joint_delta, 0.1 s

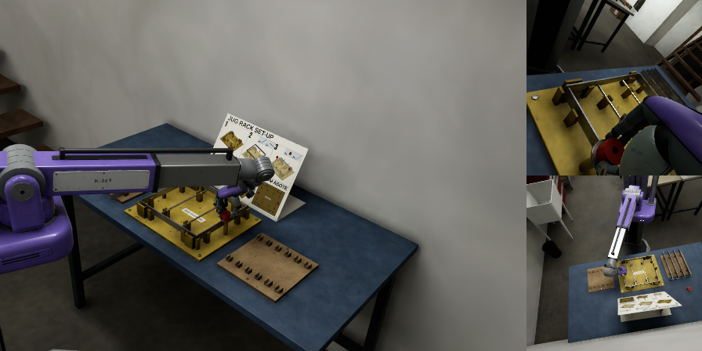R joints 5 82 239 24 -111 -138, 670 6 88, 0 0 -100, -72 69 0, 24, tips 15 27 122, 22 67 123, 5 67 123, -12 60 120, -28 62 108. Torso joints 698. Base. Camera -5 -1280 1105, 46 73 -50, 87 -49 9

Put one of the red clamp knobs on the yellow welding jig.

R500496501500504498485t502516495i498486497m500495498r500500500l500500500 B500500500
